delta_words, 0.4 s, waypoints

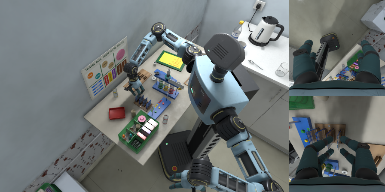R -30 1103 790, 19 97 -15, -76 24 60, 16, tips 19 -16 131, 19 16 131, -19 16 131, -19 -16 131. L 192 871 159, 0 100 1, -99 0 11, 112, tips 19 66 131, 19 -66 131, -19 -66 131, -19 66 131. Base. Camera 1190, 1 82 57, 100 -1 0

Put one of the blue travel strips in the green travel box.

R left 1 down 13 tipaway 0 close 16t500509497i500485494m500486495r500514495 L right 0 tipaway 0 B500500500
